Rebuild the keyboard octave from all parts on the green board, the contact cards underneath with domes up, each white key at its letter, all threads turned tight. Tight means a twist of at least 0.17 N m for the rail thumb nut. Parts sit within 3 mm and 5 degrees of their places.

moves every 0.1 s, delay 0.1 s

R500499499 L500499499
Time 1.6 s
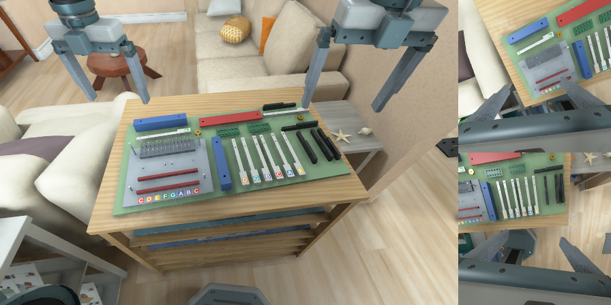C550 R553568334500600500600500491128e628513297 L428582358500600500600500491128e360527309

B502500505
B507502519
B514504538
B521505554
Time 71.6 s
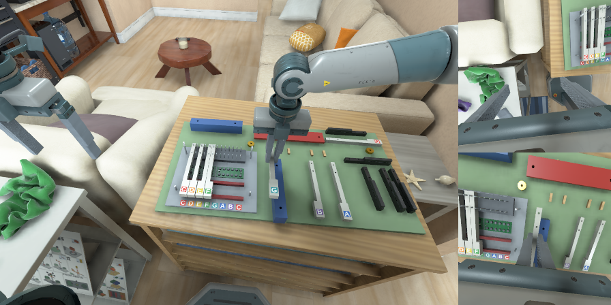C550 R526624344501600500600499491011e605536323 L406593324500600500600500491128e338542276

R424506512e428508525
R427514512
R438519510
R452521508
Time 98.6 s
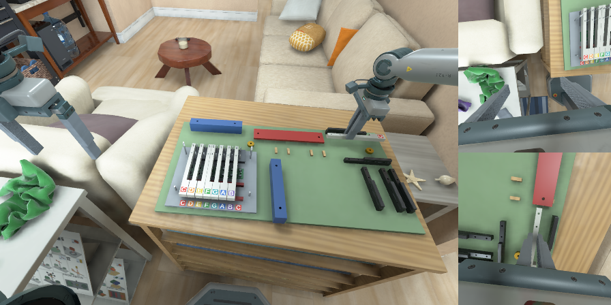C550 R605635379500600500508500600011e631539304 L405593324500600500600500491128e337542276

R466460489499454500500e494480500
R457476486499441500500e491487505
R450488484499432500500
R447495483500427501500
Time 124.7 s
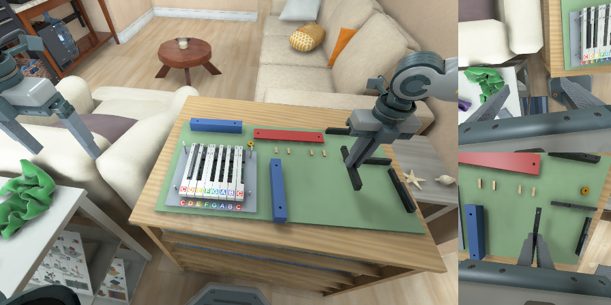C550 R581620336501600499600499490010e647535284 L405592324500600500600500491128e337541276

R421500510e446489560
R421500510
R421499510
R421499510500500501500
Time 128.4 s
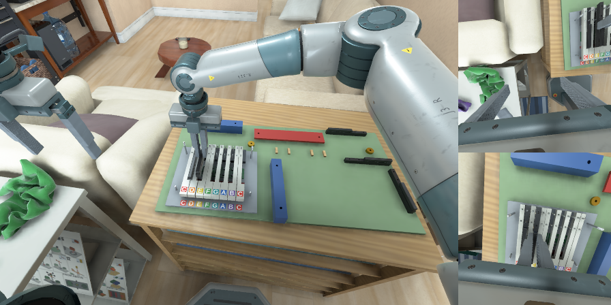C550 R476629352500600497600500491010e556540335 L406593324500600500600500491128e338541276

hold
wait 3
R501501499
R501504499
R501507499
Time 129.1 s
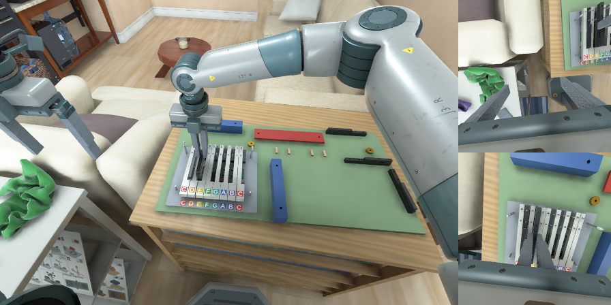C550 R476629352500600497600500491010e556540335 L406593324500600500600500491128e338541276

R501509499
R501510499
R501511499
R501512499502500500500
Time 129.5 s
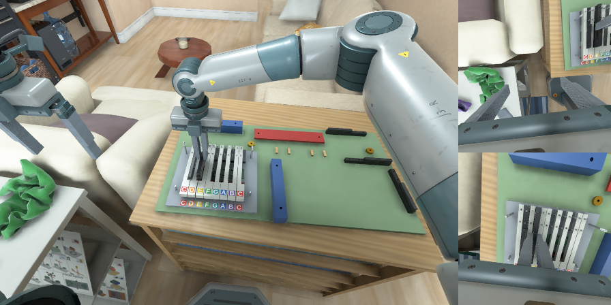C550 R476632352500600497600500491010e556542335 L406593324500600500600500491128e338541276

R501512499503500500500e496502500
R501509498e496500500
R500504499502500500500e496500500
R500501499
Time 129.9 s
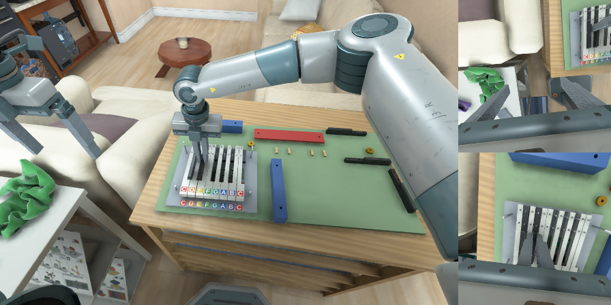C550 R476636352500600499600500491010e556542335 L406593324500600500600500491128e338541276

R501500499
hold
hold
R501499499500500500510
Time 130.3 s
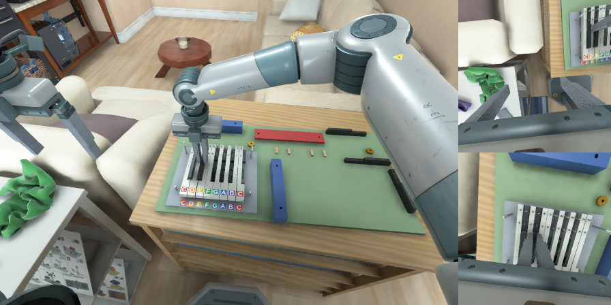C550 R476636352500600500600500491010e555543335 L406593324500600500600500491128e338541276

R501499499500500500508
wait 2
R501498499
R501491499
R502485499
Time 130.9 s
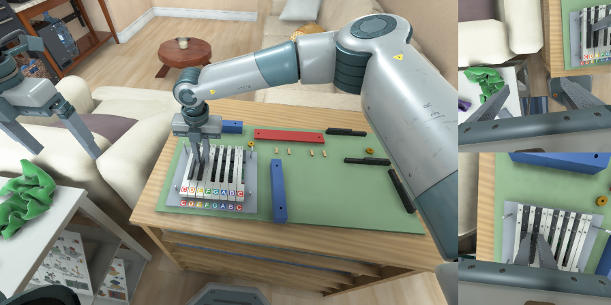C550 R476636352500600500600500491018e555543335 L406593324500600500600500491128e338541276

R507482498
R515484497
R530489494
R546494492
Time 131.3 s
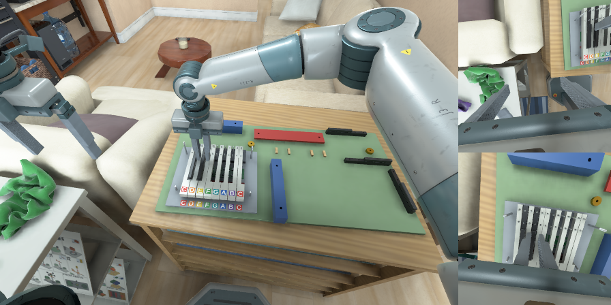C550 R478632352500600500600500491018e557540335 L406593324500600500600500491128e338541276

R561497490
R570499489e563493491
R575499488e567492487
R577499487
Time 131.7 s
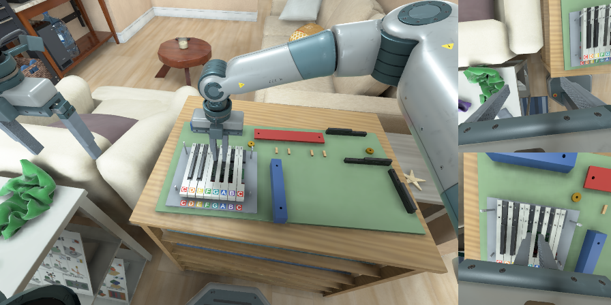C550 R493631350500600500600500491018e573538333 L406593324500600500600500491128e338541276

R577498487
R577499487
R578499487
R578499488e566497468
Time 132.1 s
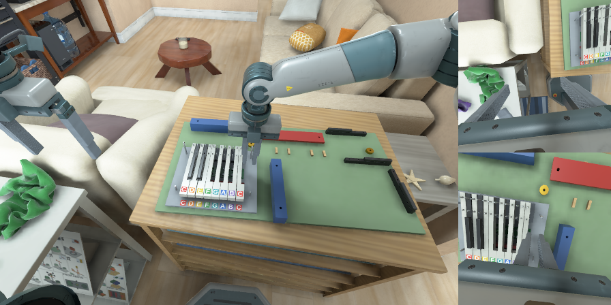C550 R516631346499600500600501491018e594535327 L406593324500600500600500491128e338541276

R577499487
R577499487
R577499487
R578499487e558502454
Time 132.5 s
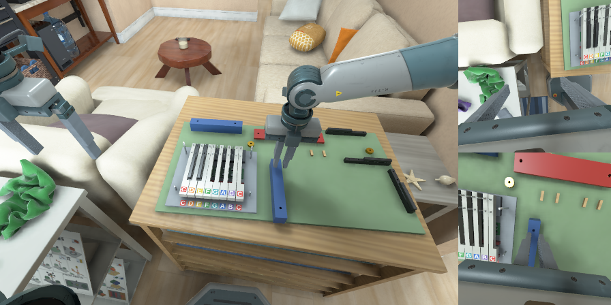C550 R539631343499600500600501491018e615535317 L406593324500600500600500491128e338541276

R578499487e557502450
R577499487e553503448
R577499487e552505444
R577500488e547508444
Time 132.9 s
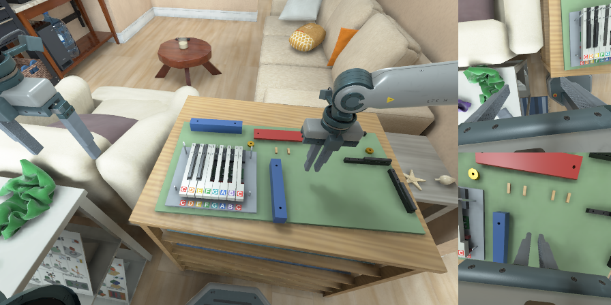C550 R562630339500600500600500491018e633536301 L405593324500600500600500491128e337541276

R577500488e543509443
R577500488e539509442
R577499487e535511442
R577499487e530511444
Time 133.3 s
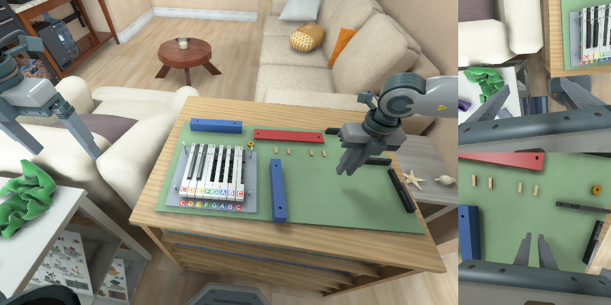C550 R585631336499600500600501491018e648538284 L405593324500600500600500491128e337541276

R577499487e527511444
R577500487e523513447
R573504488e518513453
R568509489e514514461
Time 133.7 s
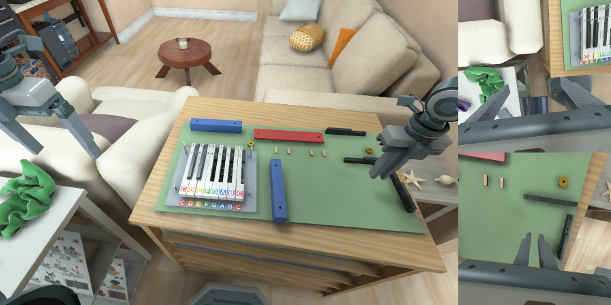C550 R608630333499600500600501491018e657541266 L405592324500600500600500491128e337541276

R554513491e510511470
R539514493
R523511496
hold
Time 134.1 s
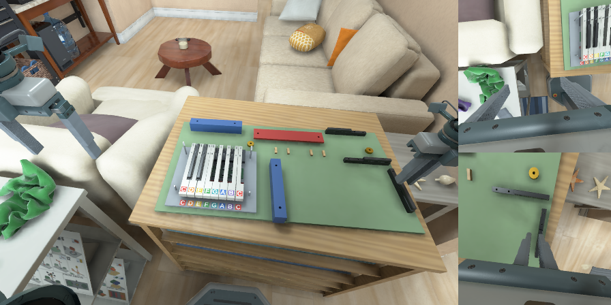C550 R627634330499600500600501491018e660545255 L405592324500600500600500491128e337541276

hold
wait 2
R500499498
hold
R500501499
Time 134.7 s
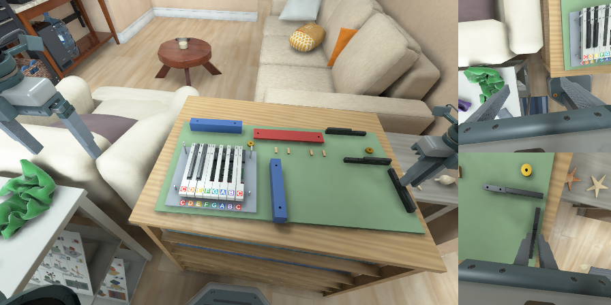C550 R630635329500600500600500491018e661546254 L405592324500600500600500491128e337541276

R499505499501500500500
R499509499
R499513498
R499513499
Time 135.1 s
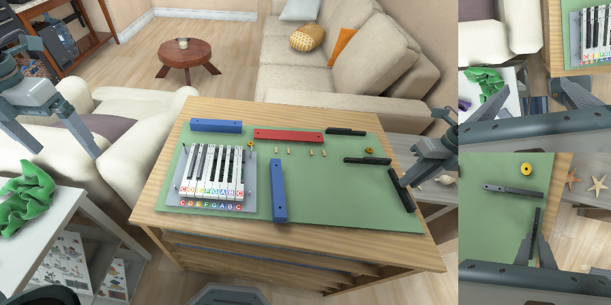C550 R629637329500600500600500491018e661546254 L405592324500600500600500491128e337541276

R499512499
hold
R500504499
hold
